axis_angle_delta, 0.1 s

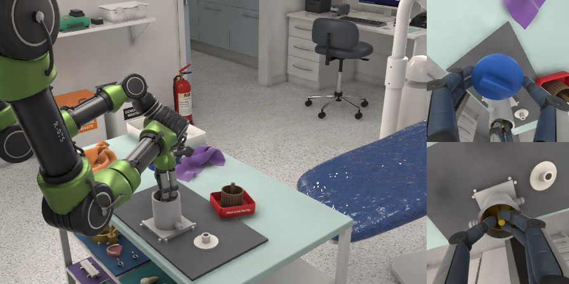R 483 43 977, -1 -2 -100, -21 -98 2, 5, tips 0 -11 145, 12 10 146, -12 11 146. L 566 187 1000, 0 0 -100, 78 -62 0, 78, tips 0 48 145, 12 -47 146, -12 -48 147. Base. Camera -121 -976 1665, 55 73 -42, 79 -61 -3

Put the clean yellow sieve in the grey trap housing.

right position: -0.1 -0.2 0.3; rotation: 0.93 -0.36 0.00 1.0; gripper: 1.6; thumb: 0.0 -0.6 0.1; index: 0.0 0.5 0.1; middle: 0.0 0.4 0.1
left position: 0.0 0.0 0.0; gripper: 6.3; thumb: 0.0 -1.8 -0.1; index: 0.0 1.4 -0.1; middle: 0.0 1.5 -0.1
base: 0.0 0.0 0.0
